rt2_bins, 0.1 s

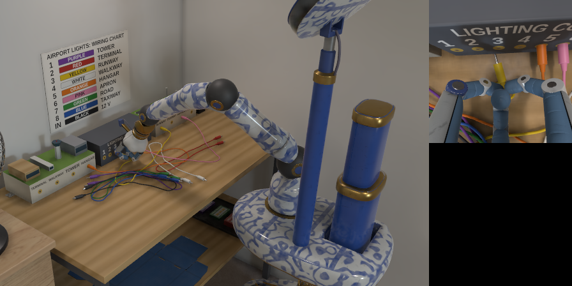R 661 150 20, 49 -2 -87, -48 -84 -26, 10, tips 0 -4 130, 12 8 132, 18 -10 95. Base. Camera -513 1339 960, 49 -74 -46, -82 -57 4

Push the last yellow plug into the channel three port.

0 129 127 128 128 128 123 243 128 128 128 128 128 128 128 128 128 128 128 128
